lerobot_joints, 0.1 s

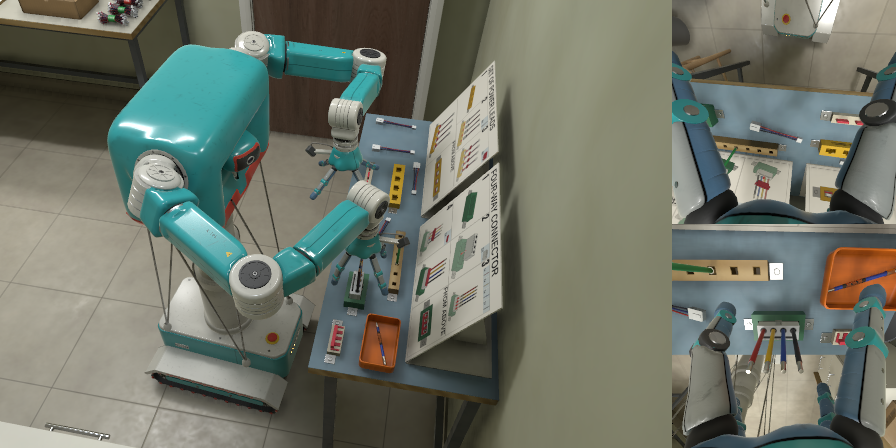R joints 77 49 -62 99 -93 96 15, 471 -182 115, -1 -1 -100, -64 -77 1, 126, tips 0 -71 124, 91 0 113, 0 70 124, -90 0 114. L joints 79 35 -61 115 -98 94 -124, 378 50 129, 7 -12 -99, -79 60 -13, 126, tips 0 105 99, 104 0 100, 0 -104 100, -104 0 100. Torso joints 374. Base. Camera 597 -986 1136, -15 66 -73, 97 26 3
{"right_j1.pos": 76.9, "right_j2.pos": 48.9, "right_j3.pos": -62.2, "right_j4.pos": 99.4, "right_j5.pos": -92.9, "right_j6.pos": 96.0, "right_j7.pos": 14.8, "right_grip.pos": 100, "right_thumb_x.pos": 0.0, "right_thumb_y.pos": -71.0, "right_thumb_z.pos": 123.9, "right_index_x.pos": 91.4, "right_index_y.pos": 0.0, "right_index_z.pos": 112.8, "right_middle_x.pos": 0.0, "right_middle_y.pos": 70.4, "right_middle_z.pos": 124.2, "right_ring_x.pos": -90.0, "right_ring_y.pos": 0.0, "right_ring_z.pos": 113.8, "left_j1.pos": 79.4, "left_j2.pos": 35.4, "left_j3.pos": -61.1, "left_j4.pos": 115.5, "left_j5.pos": -97.7, "left_j6.pos": 93.9, "left_j7.pos": -123.9, "left_grip.pos": 100, "left_thumb_x.pos": 0.0, "left_thumb_y.pos": 105.0, "left_thumb_z.pos": 98.8, "left_index_x.pos": 104.0, "left_index_y.pos": 0.0, "left_index_z.pos": 100.3, "left_middle_x.pos": 0.0, "left_middle_y.pos": -104.0, "left_middle_z.pos": 100.3, "left_ring_x.pos": -104.0, "left_ring_y.pos": 0.0, "left_ring_z.pos": 100.3, "t1.pos": 373.9, "forward.pos": 0.0, "left.pos": 0.0, "turn_left.pos": 0.0}

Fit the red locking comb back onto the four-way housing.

{"right_j1.pos": 77.1, "right_j2.pos": 49.1, "right_j3.pos": -62.0, "right_j4.pos": 99.5, "right_j5.pos": -92.7, "right_j6.pos": 96.2, "right_j7.pos": 14.7, "right_grip.pos": 100, "right_thumb_x.pos": 0.0, "right_thumb_y.pos": -68.0, "right_thumb_z.pos": 123.9, "right_index_x.pos": 96.0, "right_index_y.pos": 0.0, "right_index_z.pos": 109.6, "right_middle_x.pos": 0.0, "right_middle_y.pos": 68.4, "right_middle_z.pos": 123.1, "right_ring_x.pos": -95.2, "right_ring_y.pos": 0.0, "right_ring_z.pos": 109.2, "left_j1.pos": 79.4, "left_j2.pos": 35.4, "left_j3.pos": -61.1, "left_j4.pos": 115.5, "left_j5.pos": -97.7, "left_j6.pos": 93.9, "left_j7.pos": -123.9, "left_grip.pos": 100, "left_thumb_x.pos": 0.0, "left_thumb_y.pos": 105.2, "left_thumb_z.pos": 98.6, "left_index_x.pos": 105.4, "left_index_y.pos": 0.0, "left_index_z.pos": 98.5, "left_middle_x.pos": 0.0, "left_middle_y.pos": -105.7, "left_middle_z.pos": 98.3, "left_ring_x.pos": -105.4, "left_ring_y.pos": 0.0, "left_ring_z.pos": 98.5, "t1.pos": 373.9, "forward.pos": 0.0, "left.pos": 0.0, "turn_left.pos": 0.0}
